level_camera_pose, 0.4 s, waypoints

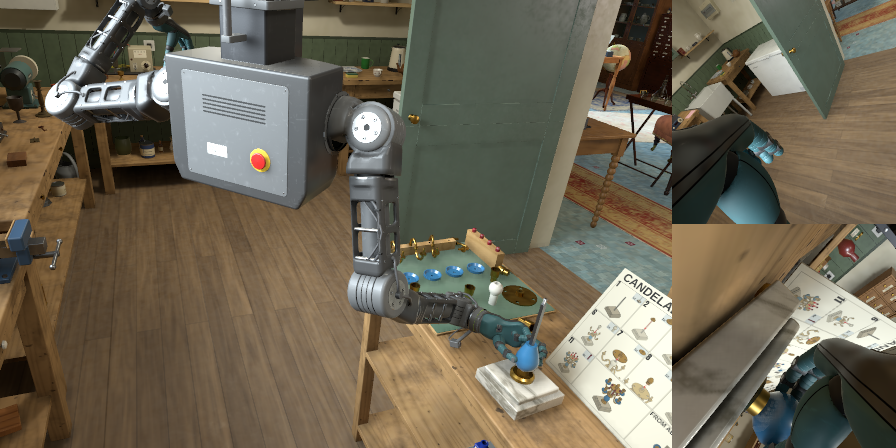R 481 762 868, 11 -14 -98, 99 4 10, 47, tips 14 14 124, 24 76 125, 6 76 126, -10 43 56. L -450 290 1551, 0 100 0, -44 0 -90, 96, tips 15 12 123, 21 -106 124, 4 -106 125, -13 -107 122. Base. Camera 861, 3 46 89, 100 -6 0
R620691467511486402599504510047t500500500i500500500m500500500r500500500 L388572638500600500456500410096t500500500i500500500m500500500r500500500 B500500500

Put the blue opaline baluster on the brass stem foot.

R620691467511486402599504510068t501492500i500511500m500513500r500497507 L387573638
